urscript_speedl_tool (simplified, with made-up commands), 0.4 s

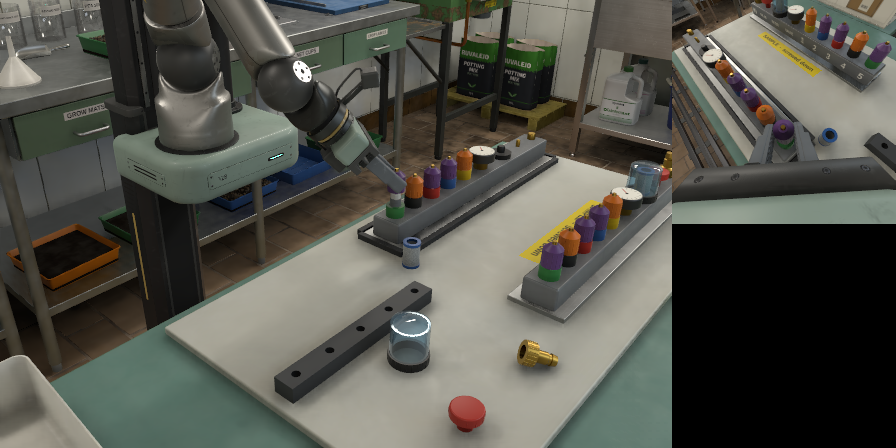R 87 423 918, 70 70 12, 17 0 -99, 26. Camera 542, 0 48 88, 100 0 0

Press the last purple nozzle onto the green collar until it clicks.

speedl(in_tool([-0.016, 0.000, 0.015, 0.00, 0.00, 0.00]), a=5)
rq_move(252)
